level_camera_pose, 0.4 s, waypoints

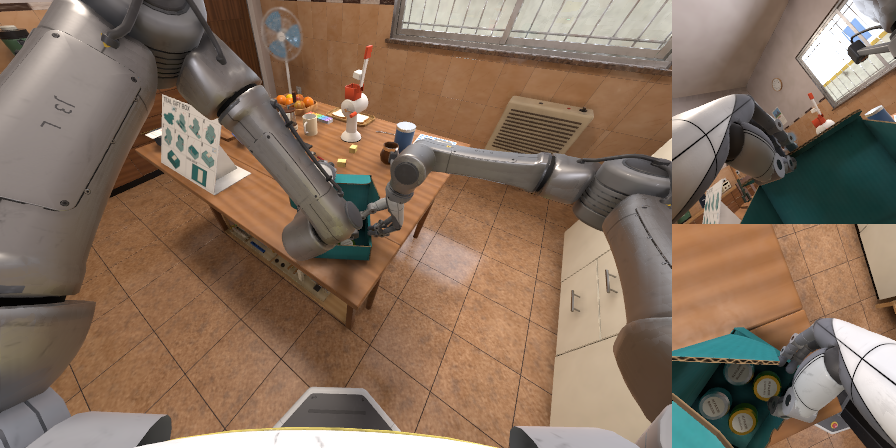R 89 483 449, -73 68 9, 68 74 -3, 42, tips 14 21 134, 26 80 136, 7 79 135, -11 43 72. L -21 358 493, 5 61 79, -4 79 -61, 2, tips 17 -41 134, 28 -60 137, 6 -59 135, -11 -47 60. Base. Head 1 47. Camera 591, 0 73 68, 100 0 0
R522621362427568509568574497042t500500500i500500500m500500500r500500500 L495589373505561579496579439002t500500500i500500500m500500500r500500500 B500500500 E500500

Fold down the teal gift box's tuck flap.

R522623362426567509567574497060i500505500m500530503 L495596372505561579496579439014t499507499i500492499m500492500r500501503
